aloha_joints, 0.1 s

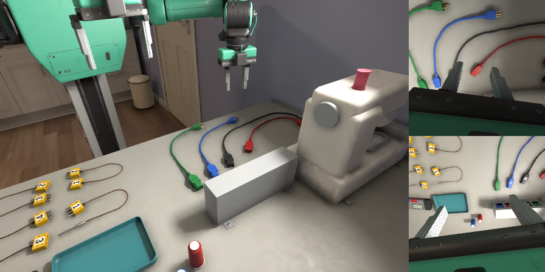R joints 105 17 -87 88 -76 98 -108, 578 -5 361, 0 0 -100, 0 100 0, 110. L joints 92 63 -94 108 91 -88 21, 548 353 197, -1 0 -100, 39 92 -1, 48. Torso joints 575. Camera 1073 -150 466, -69 48 -54, 60 80 -5
[1.606, 1.101, -1.633, 1.879, 1.583, -1.539, 0.373, 0.44, 1.831, 0.301, -1.513, 1.541, -1.327, 1.710, -1.878, 1.00, 0.575]

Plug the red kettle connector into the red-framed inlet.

[1.559, 1.013, -1.661, 1.761, 1.547, -1.472, 0.188, 0.44, 1.832, 0.301, -1.512, 1.540, -1.326, 1.712, -1.878, 1.00, 0.573]
